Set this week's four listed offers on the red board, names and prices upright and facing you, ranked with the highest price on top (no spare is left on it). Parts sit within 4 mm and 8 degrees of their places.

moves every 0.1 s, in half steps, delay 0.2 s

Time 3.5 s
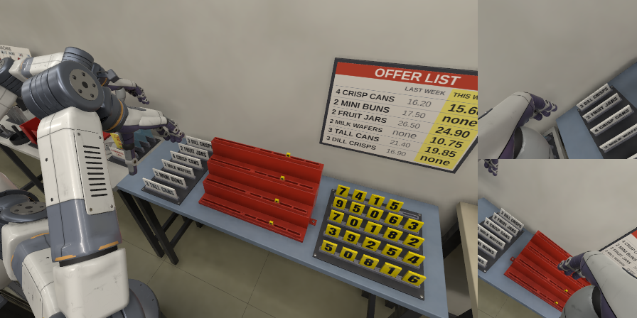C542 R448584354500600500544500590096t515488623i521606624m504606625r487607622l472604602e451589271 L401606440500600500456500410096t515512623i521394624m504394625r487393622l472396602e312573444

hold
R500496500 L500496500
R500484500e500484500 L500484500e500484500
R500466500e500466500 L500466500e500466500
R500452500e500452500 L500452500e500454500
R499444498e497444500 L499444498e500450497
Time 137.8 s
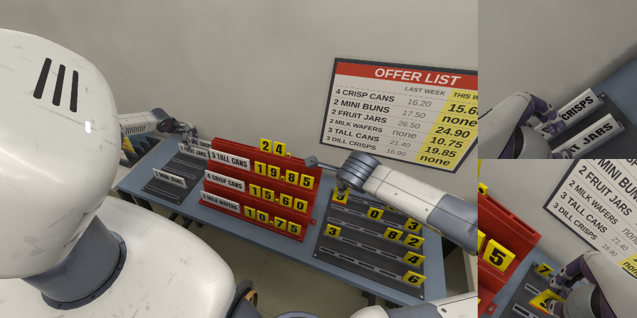C542 R565642372501600503544496590002t515539625i524556626m507556625r490541559l479540554e595581274 L434670469502600503456503410026t515474624i523433626m507433625r490460566l479461559e375593385

R438434566e468468583
R431440564502500499500e464472581
R427446565e455474586
R432466563e454482579
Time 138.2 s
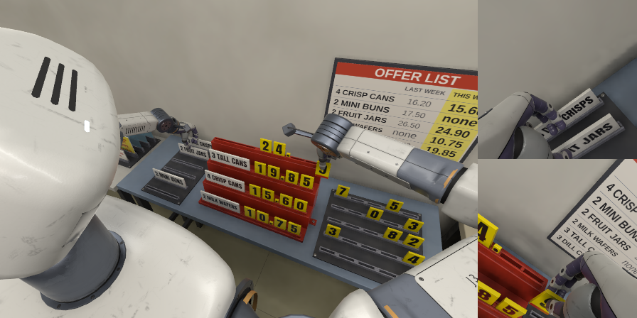C542 R553628386502600504544496589002t515539625i524556626m507556625r490541559l479540554e590574291 L434670469502600503456503410026t515474624i523433626m507433625r490460566l479461559e375593385

R445480562
R467500544
R485512523
R498514507
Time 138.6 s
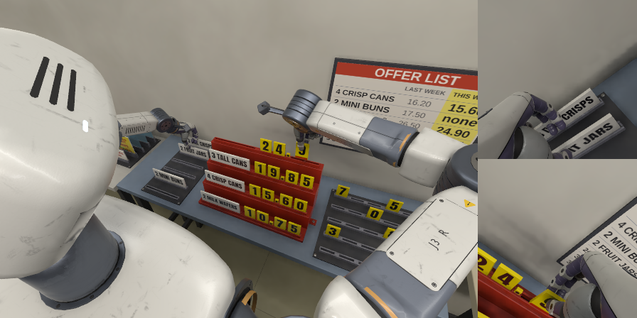C542 R540622399502600504544495589002t515539625i524556626m507556625r490541559l479540554e581570308 L434670469502600503456503410026t515474624i523433626m507433625r490460566l479461559e375593385

hold
R500500500
hold
hold
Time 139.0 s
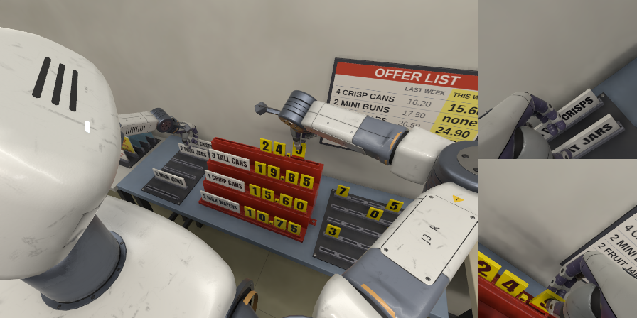C542 R539624401502600505544495589002t515539625i524556626m507556625r490541559l479540554e578571311 L434670469502600503456504410026t515474624i523433626m507433625r490460566l479461559e375593385

hold
R500504497503500500500
R500506497504500502500
R499508498
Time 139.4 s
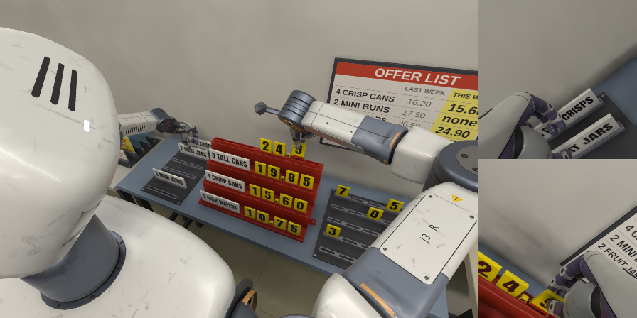C542 R539624401502600505544495589002t515539625i524556626m507556625r490541559l479540554e578571311 L434670469502600503456503410026t515474624i523433626m507433625r490460566l479461559e375593385

R500510500
R500514500
R500516500
R500516500
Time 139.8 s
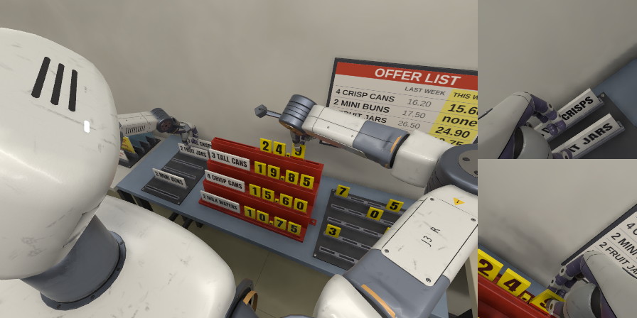C542 R539625401501600507544493589002t515539625i524556626m507556625r490541559l479540554e579572310 L434670469502600503456504410026t515474624i523433626m507433625r490460566l479461559e375593385

R500512500
hold
hold
hold
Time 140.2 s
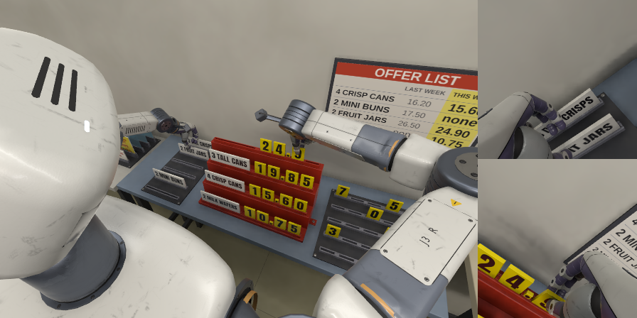C542 R539628401501600507545494589002t515539625i524556626m507556625r490541559l479540554e579574310 L434670469502600503456504410026t515474624i523433626m507433625r490460566l479461559e375593385

Rt500504499i500498499m500498499
R499498498t501500500i500499500m500499500
R497494497t500498500i500502500m500502500
R499488496t500496500i500505500m500505500
R500474494t500490499i501511500m500511499r500500502l500500501
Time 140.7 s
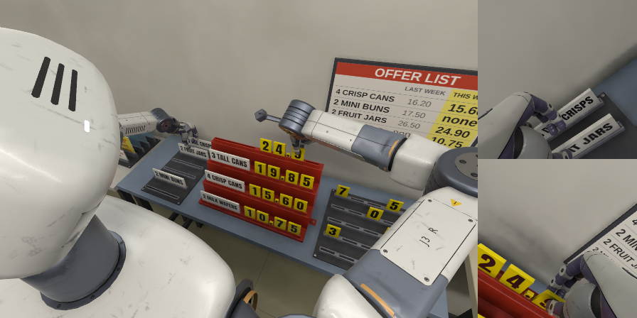C542 R538628401501600506544494589004t515537625i524556626m507556626r490541559l479540554e579574310 L434670469502600503456504410026t515474624i523433626m507433625r490460566l479461559e375593385

R504464492t500489500i500511500m500510500r500499503l500499502
R521476490500502500500t500492500i500507500r500498503l501498503
R539500488r500499503l501498503
R561526482
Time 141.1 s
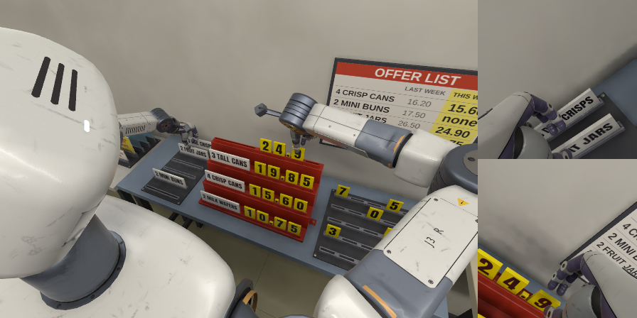C542 R539623399502600507545493589024t515528625i524566626m507566625r490540561l478540555e580571309 L434670469502600503456504410026t515474624i523433626m507433625r490460566l479461559e375593385

R579544475r500500502l500500502
R585556470r500500502
R585560467498500501500
R582562467497498500500l500501501
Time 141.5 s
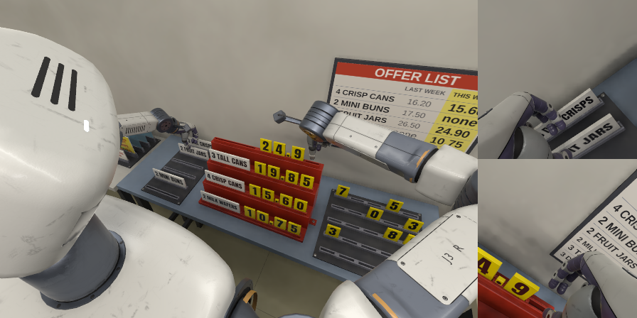C542 R552629395501600506545494589027t515526625i524567626m507568625r490539564l479538558e585574301 L434670469502600503456504410026t515474624i523433626m507433625r490460566l479461559e375593385

R582562467r500501501
R582562467
R581562465
R581562465497500500500e512518458
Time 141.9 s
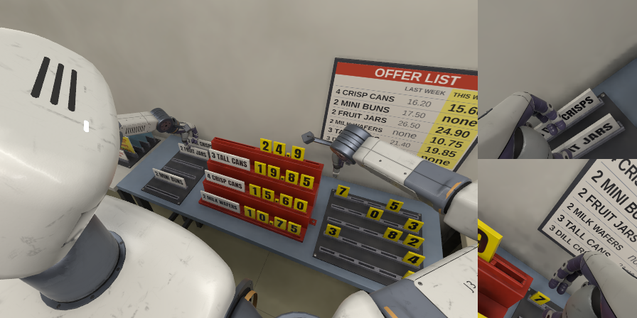C542 R570642388501600505544495589027t515526625i524567626m507568625r490540565l478539559e591580289 L434670469502600503456504410026t515474624i523433626m507433625r490460566l479461559e375593385

R581564465e510514460
R581562468e507516468
R579564467
R572560470500500500500
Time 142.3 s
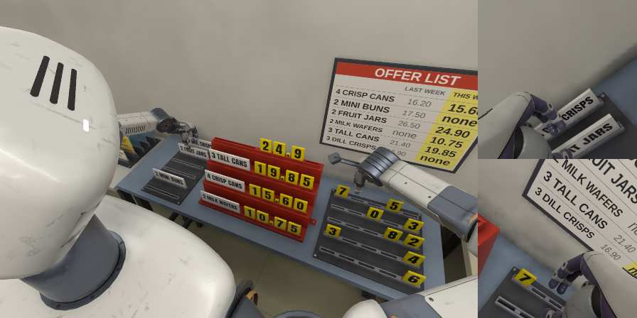C542 R587655381501600504544496590027t515526625i524567626m507568625r490540566l478539559e594584280 L434670469502600503456504410026t515474624i523433626m507433625r490460566l479461559e375593385

R559560474
R540544485
R519530492
R506514498
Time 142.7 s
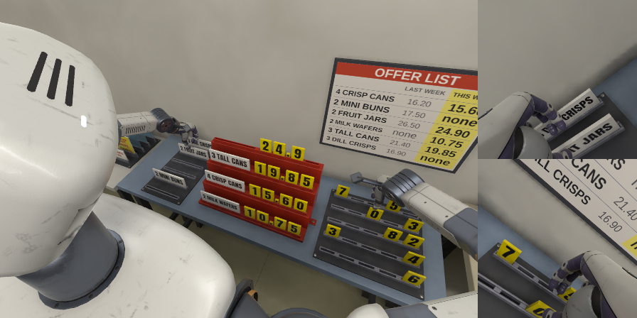C542 R600667375501600503544497590027t515526625i524567626m507568625r490540566l478539559e594588275 L434670469502600503456504410026t515474624i523433626m507433625r490460566l479461559e375592385

R500506500
hold
hold
hold
R498508501t500506500i500494500m500495500 L500510500t500495500i500506500m499504501
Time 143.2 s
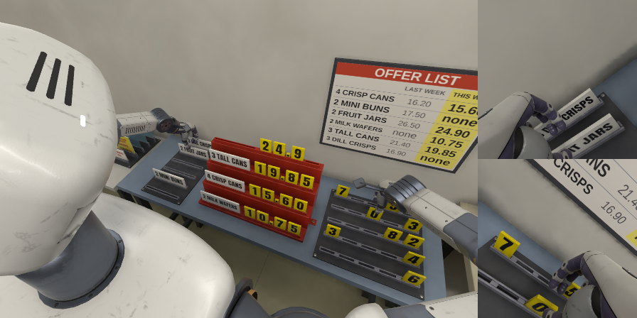C542 R602670374501600503544496590027t515526625i524567626m507568625r490540566l478539559e594590275 L434670469502600503456504410026t515474624i523433626m507433625r490460566l479461559e375592385

R498516501 L500520500
R500526500t500506500i500494500m500495500 L503530500t500495500i500506500m500505500
R500528500t500506500i500493500m500495500 L503532500t500496500i500506500m500506500
R500522500t500505500i500494500m500495500 L500524500t500496500i500506500m500506500
R498512501t500505500i499493500m500495500 L499514498t500496500i500506500m500505500
